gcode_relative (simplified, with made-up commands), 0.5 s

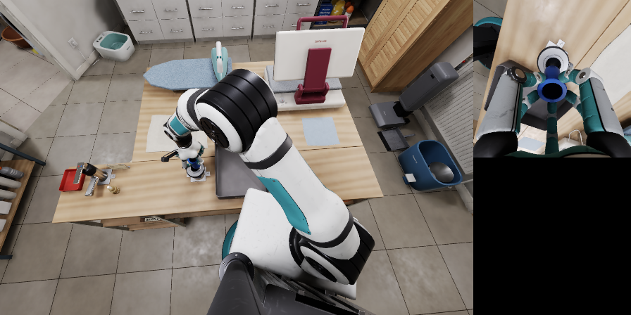R 288 500 208, 0 -1 -100, 100 -3 0, 45, tips 0 -31 146, 29 -10 146, 18 25 146, -18 24 146, -29 -9 147. Base. Head 17 65. Camera -2 208 1008, 40 12 -91, 29 -96 0

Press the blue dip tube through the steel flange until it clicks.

G91 G1 X-7.1 Y9.7 Z-6.5 A0.2 B0.1 C0.0 S30.3
